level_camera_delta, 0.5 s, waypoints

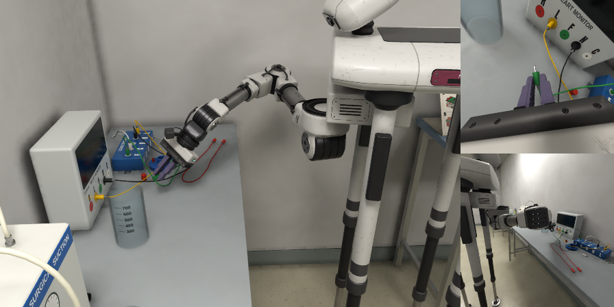R -230 595 1050, -66 72 -20, -67 -45 59, 11. Base. Camera 688, -1 45 89, 100 2 0

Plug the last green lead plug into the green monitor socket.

R421515494472569478489
